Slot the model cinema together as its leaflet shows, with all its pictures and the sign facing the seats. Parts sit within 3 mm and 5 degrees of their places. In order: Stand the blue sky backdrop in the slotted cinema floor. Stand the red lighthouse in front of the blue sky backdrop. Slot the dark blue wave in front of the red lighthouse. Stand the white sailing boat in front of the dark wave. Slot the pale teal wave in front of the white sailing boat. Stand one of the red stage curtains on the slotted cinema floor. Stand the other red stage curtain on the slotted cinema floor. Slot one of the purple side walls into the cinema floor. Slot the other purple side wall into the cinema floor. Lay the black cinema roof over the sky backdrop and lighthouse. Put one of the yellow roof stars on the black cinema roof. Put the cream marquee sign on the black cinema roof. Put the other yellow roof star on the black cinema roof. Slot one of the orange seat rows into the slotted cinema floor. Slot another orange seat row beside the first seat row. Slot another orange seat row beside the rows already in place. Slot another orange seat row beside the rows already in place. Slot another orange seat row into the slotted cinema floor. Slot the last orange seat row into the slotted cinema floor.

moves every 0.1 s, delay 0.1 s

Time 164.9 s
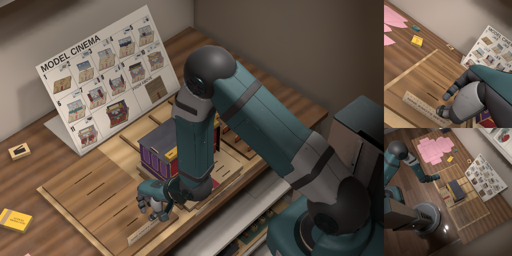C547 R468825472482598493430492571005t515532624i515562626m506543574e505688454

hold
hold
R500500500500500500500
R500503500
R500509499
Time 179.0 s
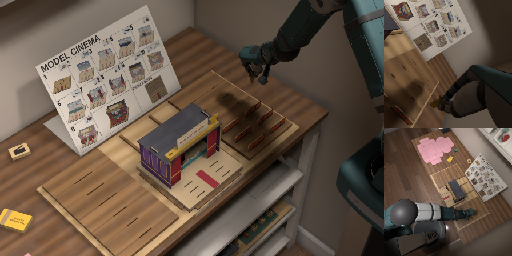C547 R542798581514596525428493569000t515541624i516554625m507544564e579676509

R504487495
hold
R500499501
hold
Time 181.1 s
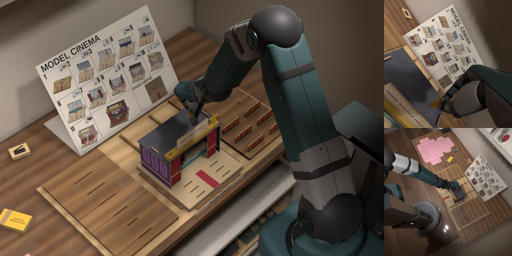C547 R492793533515596524429494570000t515541624i516554625m507545564e528671456

B544500500
B535500500
B524500500
B512500500
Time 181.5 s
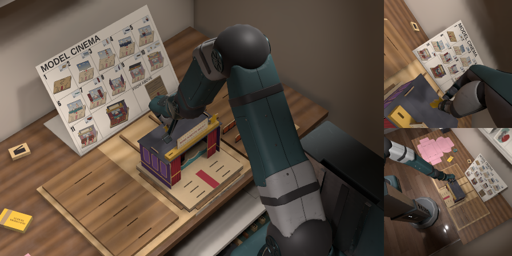C547 R480793522515596524429494570000t515541624i516554625m507545564e518671448

hold
hold
hold
hold
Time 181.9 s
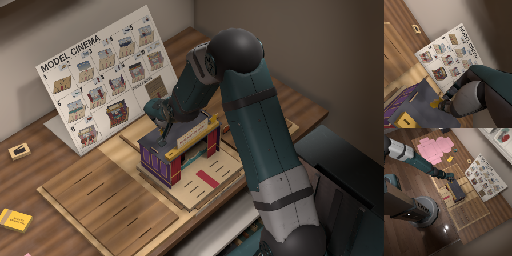C547 R478793520514596523429493570000t515541624i516554625m507545564e516671446

R503498493501501501500
R509497486501502502500
R512496479501503503500
R512498477502503504500
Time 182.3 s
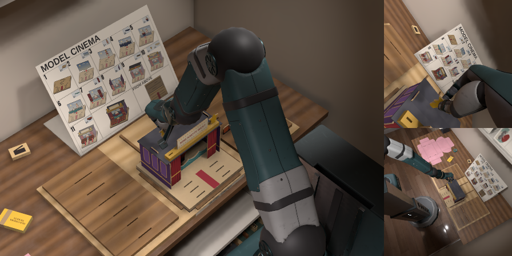C547 R479793517513596524430492571000t515541624i516554625m507545564e517669444

R509506482
R505513491501501501500
R502516497
R500514499
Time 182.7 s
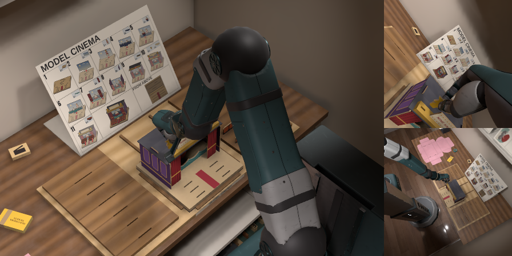C547 R483794510510596526432488573000t515541624i516554625m507545564e518668443

R500509500
R500505500
hold
hold
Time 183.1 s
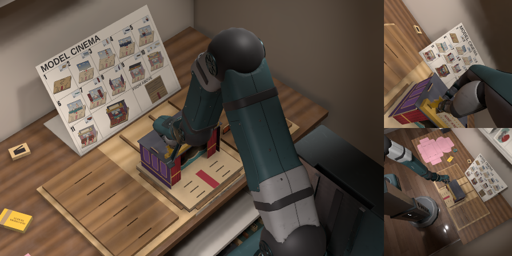C547 R483799510510596526432488573000t515541624i516554625m507545564e516671446

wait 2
R500500500499500500500
R500501500
R500502500
R500503500
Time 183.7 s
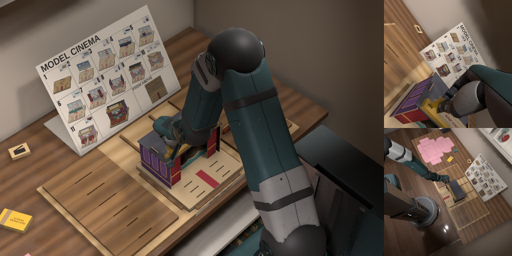C547 R483799510511596525433488573000t515541624i516554625m507545564e516671446

R500504500
hold
hold
hold
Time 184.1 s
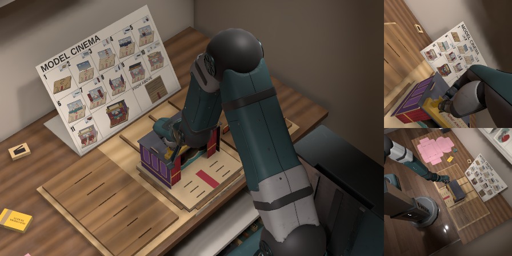C547 R483800510511596525433488573000t515541624i516554625m507545564e516672447

R501501500
R501503500
R500505500
R500506499
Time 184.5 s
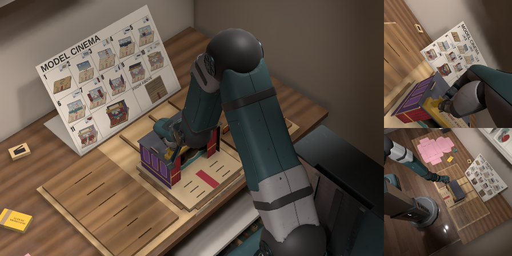C547 R483801510511596525433489573000t515541624i516554625m507545564e516672447

hold
R500501500
hold
hold
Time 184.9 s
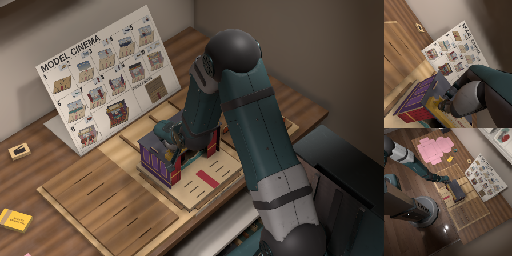C547 R483802510511596525433488573000t515541624i516554625m507545564e515673448

Rt502506498i501495498m500500499
Rt500502499i500498499
Rt500499500i500501500m500500501
Rt500497500i500503500m500500501
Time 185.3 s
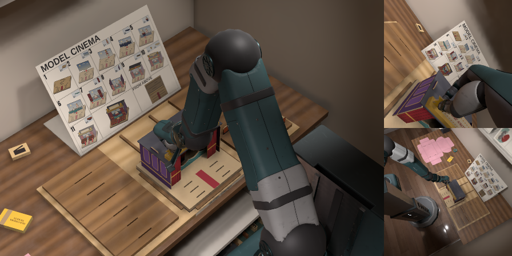C547 R483802510511596525433488573000t515541624i516555625m507545563e515673448

Rt500495500i499505500
Rt500492500i499507500m500500502
Ri499504500m500497505
Rt500496500
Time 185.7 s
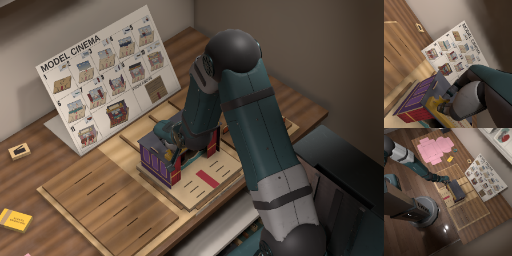C547 R483802510511596525433488573001t515536624i516560625m507545565e515673448

R500499500m500498505
R500492500
R500483500
R501476499m499500502
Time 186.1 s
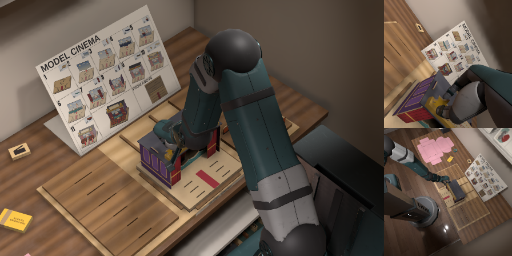C547 R483801510511596525433489573004t515532624i515562625m507542570e516672447

R501475498
R501478498499498497500m500501502
R501482499498497495500m500501501
R500489500498497496500m500501501
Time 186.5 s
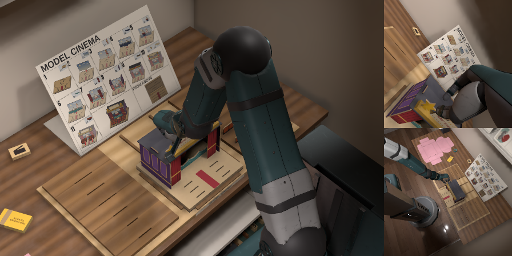C547 R484791509512596525431491572005t515532624i515562625m506542573e519665439

Rm500501501
hold
Rm500501501
hold
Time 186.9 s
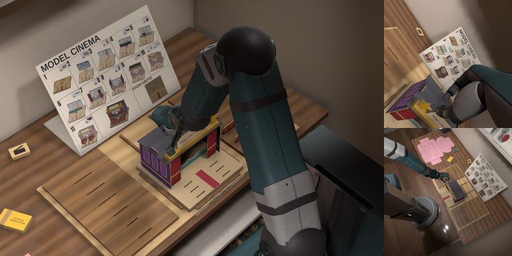C547 R484789509514596523429493571005t515532624i515562625m507543574e520664439

B494500500
B484500500
B472500500
B461500500
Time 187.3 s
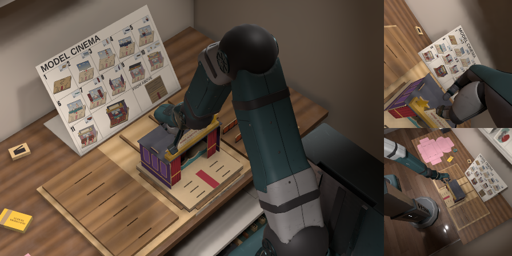C547 R486789512514596524429493571005t515532624i515562625m507544574e522664441

B451500500
B443500500
B437500500
B433500500
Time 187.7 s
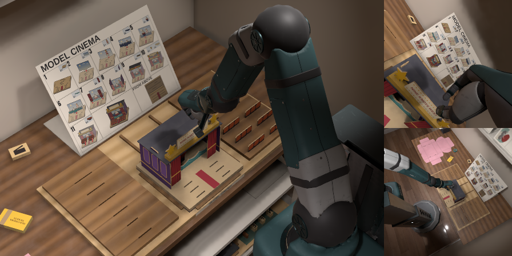C547 R502789526514596524429493571005t515532624i515562625m507544574e536664453

B430500500
B430500500
B433500500
B438500500
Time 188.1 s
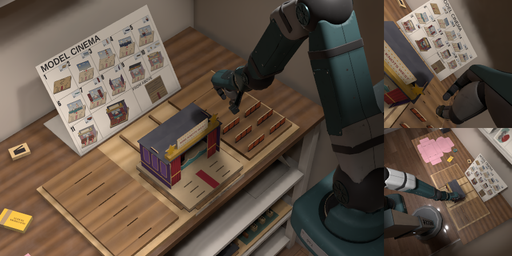C547 R526789548514596523430493571005t515532624i515562625m507544574e562664477

B444500500
B451500500
B461500500
B473500500
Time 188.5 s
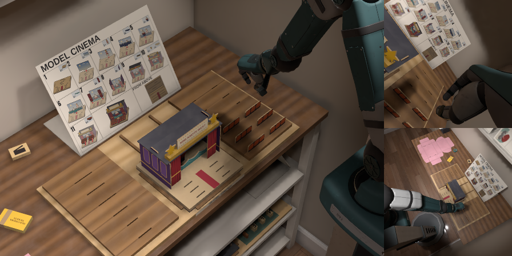C547 R542789561514596523430493571005t515532624i515562625m507544574e578664490

B485500500
hold
hold
hold
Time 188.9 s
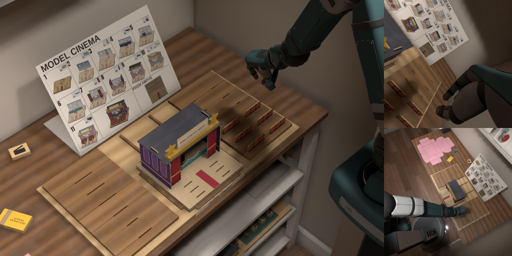C547 R544789564514596523429493571005t515532624i515562625m507544574e580664493

hold
R501500500
hold
hold
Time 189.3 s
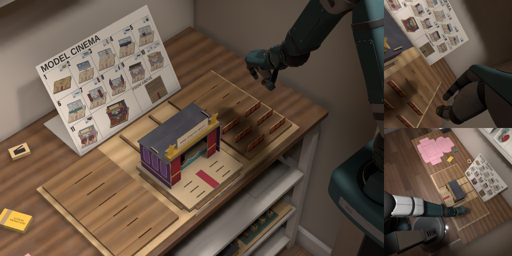C547 R544789564514596523430493571005t515532624i515562625m507544574e580664493

hold
R501510497
R502522492
R502537487500499500500
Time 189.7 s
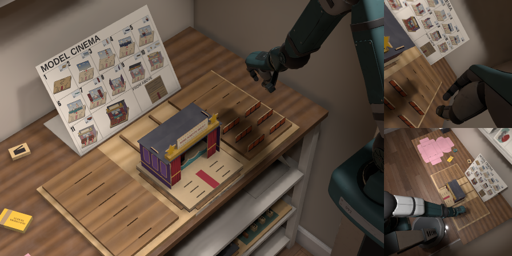C547 R545793562514596523429493571005t515532624i515562625m507544574e579666495

R502546485
R503552483500499500500
R504553482500499500500
R504552481500499500500
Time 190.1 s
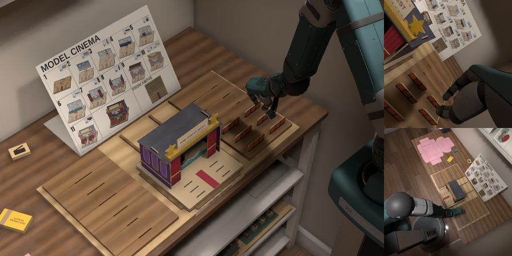C547 R546811556514596523429493570005t515532624i515562625m507544574e574675503

R504550483
R502542488500499500500
R501533493t500504500i500496500
R500522497
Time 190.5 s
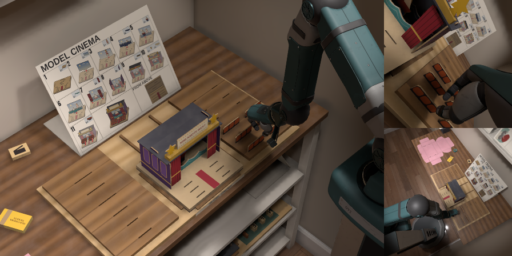C547 R547831550514596523428494569004t515533624i515561625m507544574e567694514

R500514499t500504500i500496500
R500507500t500504500i501496500
Rt500504500i501496500
Rt500504500i501496500
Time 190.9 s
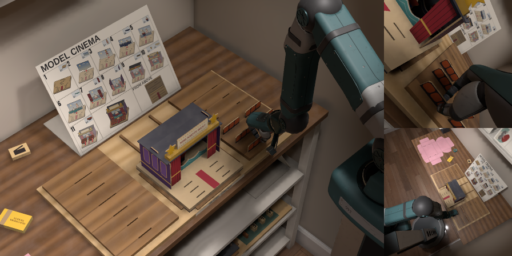C547 R547835550514596523428494569000t515537624i516556625m506544574e566697516

Rt500504500i500496500
Rt500501500i500499500
Rt500504498i500495498m500500499
Rt501508497i502492497m500500497
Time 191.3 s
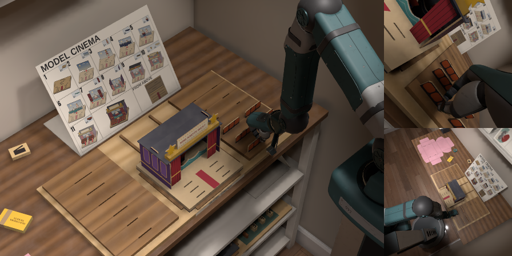C547 R547835550514596524428494569000t515539625i516554626m506544574e566698516

Ri501492497
R500498500m500500497
R500491500m500500497
R500484500501500501500m500500497
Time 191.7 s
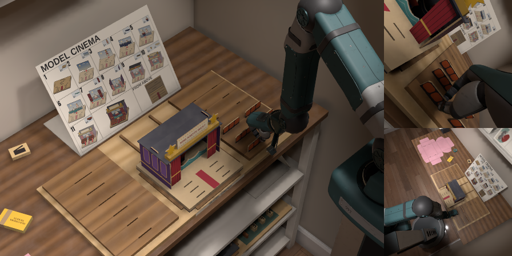C547 R547834550514596523428494569000t515540624i516553625m506544570e567696515

R499480499503501503500m500500497
R499479498506502506500m500500497
R499482498507503508500m500500497
R500487498507503508500
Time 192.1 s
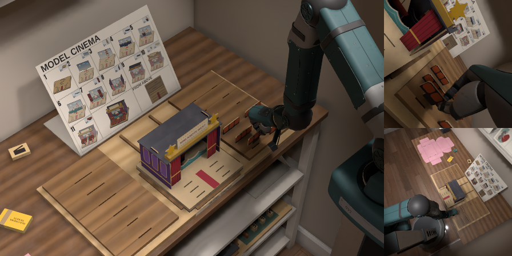C547 R547826550509595529430485569000t515540624i516553625m507544567e567692513

R500493499505502505500m500500497
hold
hold
Rm500501498
hold
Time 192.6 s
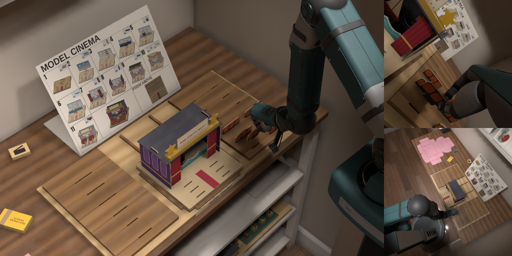C547 R547824550504594534432477570000t515540624i516553625m507544564e567692513

B507500500
B519500500
B533500500
B545500500
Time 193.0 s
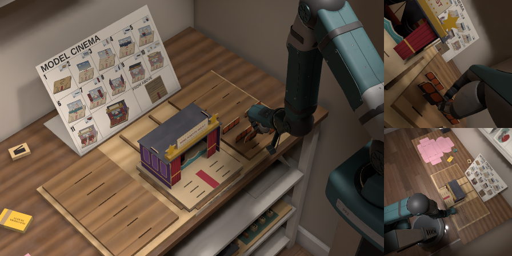C547 R542824545504594534432477570000t515540624i516553625m507545562e562692509

B555500500
B562500500
R500500499 B565500500
B565500500
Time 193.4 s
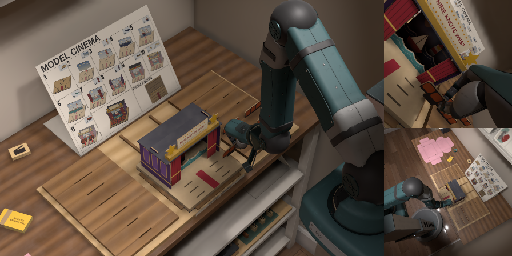C547 R526824531504594534432477570000t515540624i516553625m507545562e549692497

B561500500
B555500500
B545500500
B533500500
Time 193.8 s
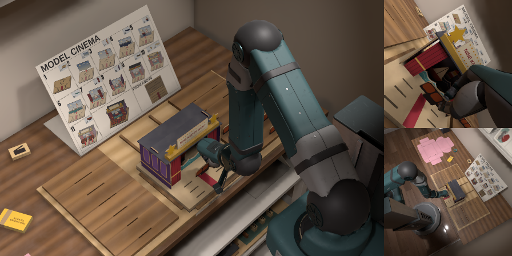C547 R508824515504594534432477570000t515540624i516553625m507545562e530692480

B519500500
hold
hold
hold
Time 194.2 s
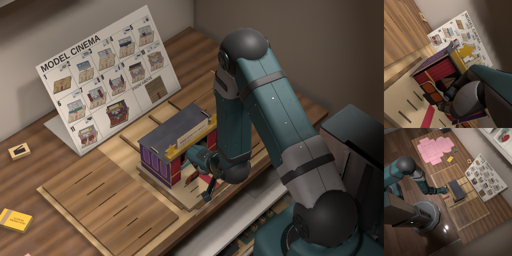C547 R503824510504594534432477570000t515540624i516553625m507545562e523692474

hold
hold
hold
hold
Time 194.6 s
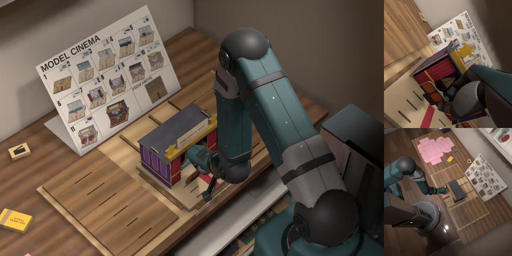C547 R503824510504594534432477570000t515540624i516553625m507545562e523692474

R494504501500499501500
R489509502499499501500
R489514504
R492516505
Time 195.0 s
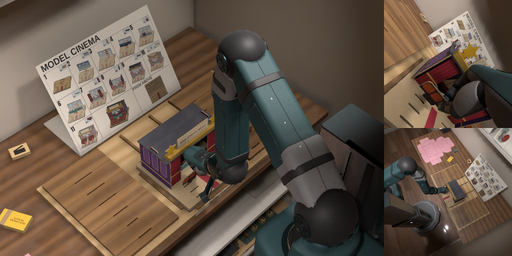C547 R499827511503594533432478570000t515540624i516553625m507545562e521695475

R496513503
R498507501
R499502500
hold
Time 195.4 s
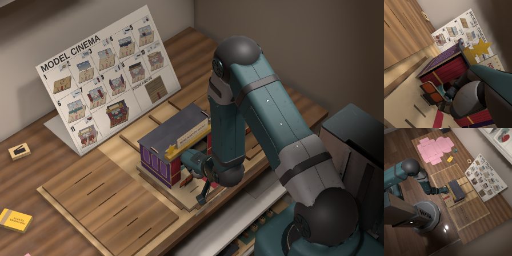C547 R498831512502594533432477569000t515540624i516553625m507545562e520698476

hold
R500500499501499500500
R500501498
R500502498
R500502499
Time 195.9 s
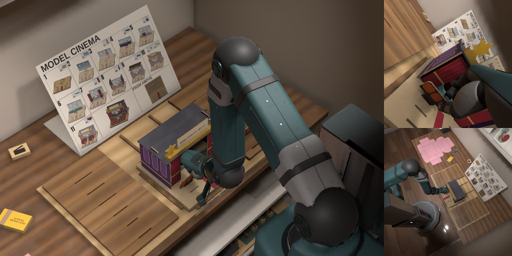C547 R498831512502594534431477569000t515540624i516553625m507545562e520699476

R500503500
R500504500
hold
R500501500
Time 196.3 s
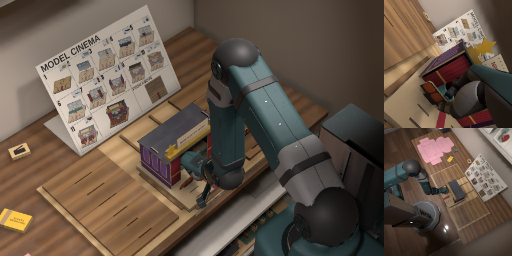C547 R498832512502594534431477569000t515540624i516553625m507545562e520700476

hold
hold
R500502501502500501500
R499504502504500502500
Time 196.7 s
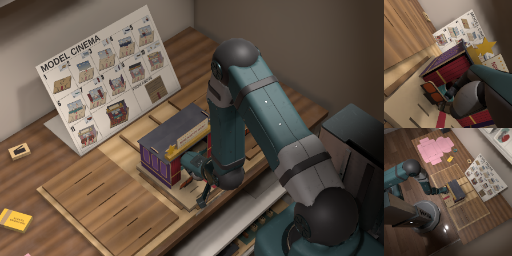C547 R498832512502594534431477569000t515540624i516553625m507545562e520700477

R499505501504500502500
R499504500504500502500
R499504499504500502500
R499504500504500502500
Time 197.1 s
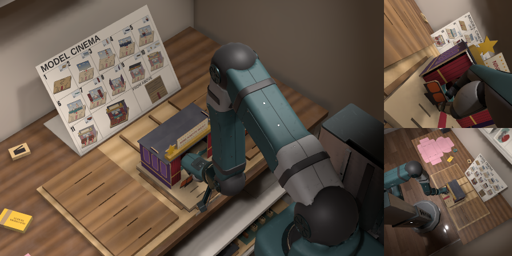C547 R498834512499592540432470567000t514540624i516553625m507545562e519705478

R499503500503500502500
hold
hold
hold
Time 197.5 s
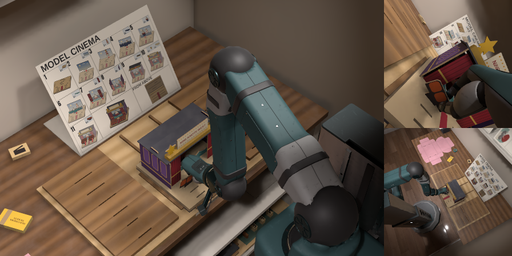C547 R498834512497591542433467566000t514541624i516554625m507545562e518707479

R498503500
R498505499500499500500
R498505499
R498504499
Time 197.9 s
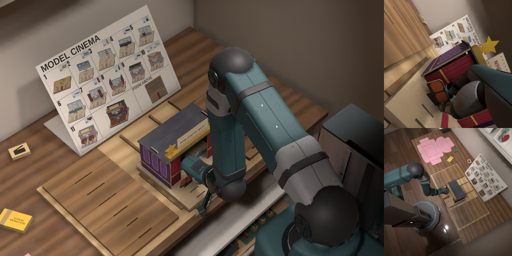C547 R497835512497590543432467566000t513541624i516554625m507545562e518708479

R498503499
hold
Rt504506498
hold
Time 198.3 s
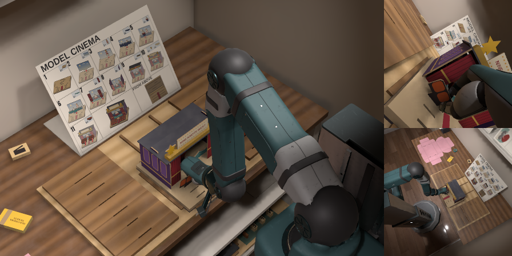C547 R497836512497590543432467566000t513541624i516554625m507545562e518708479

hold
R498503499
R498504498t505506498
R498504498500499500500
R498503498
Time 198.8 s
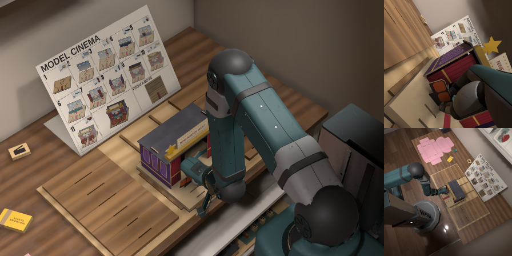C547 R497836512497590542432467565000t513541623i516554625m507545562e518709479

R498503499
hold
hold
R498503499
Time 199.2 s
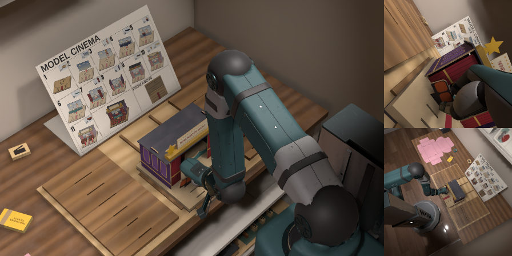C547 R497837511497590543432467565000t513541623i516554625m507545562e517710479

R497504498
R497505498t505505499
R497505498
R497505499500499499500
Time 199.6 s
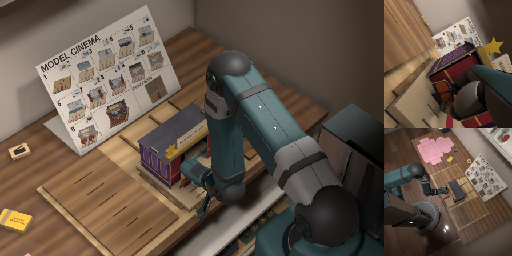C547 R496837511496590543432466565000t512542623i516554626m507545562e517710479

hold
hold
Rt506503500i501494498
Rt502501500i500498499
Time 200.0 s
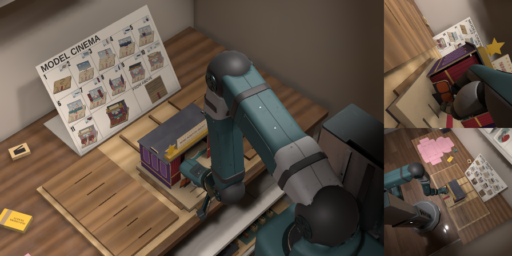C547 R496837511497590543431467564000t511542623i516554626m507545562e517710479

Rt500499500i500501500
Rt500496500i499503500
Ri500503500
Rt502495501
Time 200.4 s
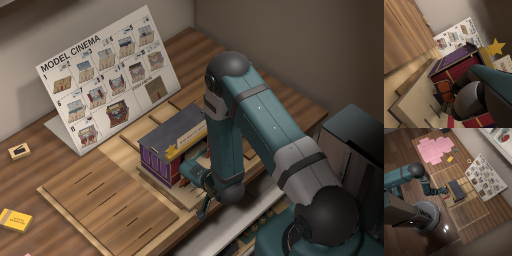C547 R496837511497590543431467564000t509542622i516557626m507545562e517710478

hold
Rt503494502
R499501500t503494502
R499495500t504493503
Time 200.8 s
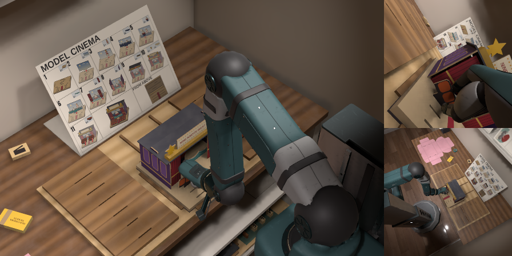C547 R496837511497590543431467564000t510541622i516559626m507545562e517710478

R500488499
R502480497
R506477495499501500500t501498500i499503500m500499505
R510481496497501498500t501498500m500499504
